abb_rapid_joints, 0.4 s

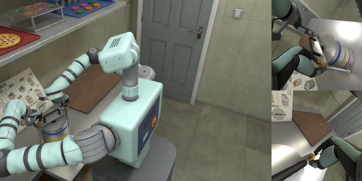R joints 99 29 -98 92 -138 125 -67, 453 -84 1060, -1 1 -100, 24 -97 -1, 12, tips 12 22 104, 13 57 105, 5 37 62. L joints 65 47 -58 92 114 -70 -24, 498 83 1060, 16 1 -99, 0 100 1, 5, tips 14 -27 104, 13 -53 105, 5 -36 58. Torso joints 360. Base. Camera -297 647 1884, 33 -75 -57, -91 -42 4
T_ROB_R: MoveAbsJ [99.3,28.7,-97.7,92.0,-137.9,125.1,-66.9], vmax, fine, tool0;
T_ROB_R: g_MoveTo 12.4;
T_ROB_R: Set_thumb [11.5,21.7,104.5];
T_ROB_R: Set_index [12.8,56.5,105.5];
T_ROB_R: Set_middle [5.2,36.9,62.0];
T_ROB_L: MoveAbsJ [65.2,47.4,-57.9,91.6,113.7,-70.3,-24.2], vmax, fine, tool0;
T_ROB_L: g_MoveTo 5.2;
T_ROB_L: Set_thumb [14.1,-26.9,103.9];
T_ROB_L: Set_index [12.9,-53.2,104.6];
T_ROB_L: Set_middle [5.5,-36.2,58.3];
Set_torso [360.5];
Set_base [0.0,0.0,0.0];

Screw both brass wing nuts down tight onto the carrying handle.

T_ROB_R: MoveAbsJ [93.9,23.0,-92.4,67.4,-128.5,142.9,-46.1], vmax, fine, tool0;
T_ROB_R: g_MoveTo 10.3;
T_ROB_R: Set_thumb [13.6,23.8,104.5];
T_ROB_R: Set_index [12.1,56.1,104.8];
T_ROB_R: Set_middle [5.1,36.9,62.0];
T_ROB_L: MoveAbsJ [74.3,31.6,-59.3,59.1,151.1,-115.9,-66.8], vmax, fine, tool0;
T_ROB_L: g_MoveTo 8.1;
T_ROB_L: Set_thumb [12.3,-24.7,103.9];
T_ROB_L: Set_index [12.7,-54.5,104.9];
T_ROB_L: Set_middle [5.4,-37.2,57.8];
